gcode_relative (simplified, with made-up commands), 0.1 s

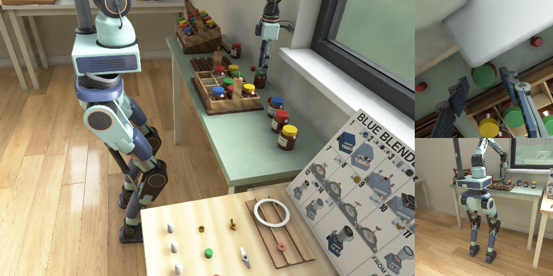R 607 -51 899, 0 -1 -100, -26 -96 1, 60. Base. Camera 53 -1123 1395, 23 76 -60, 96 -26 4

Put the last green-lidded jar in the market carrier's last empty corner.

G91 G1 X0.1 Y-0.1 Z-5.2
